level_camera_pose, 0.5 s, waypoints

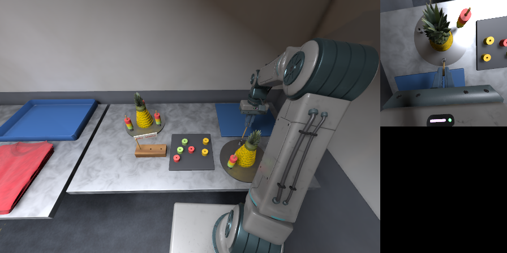R 280 541 498, 0 99 -15, -100 0 3, 5. Base. Camera 715, 0 75 67, 100 0 0
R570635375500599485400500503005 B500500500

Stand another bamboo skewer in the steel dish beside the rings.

R570639374500599486400500503000
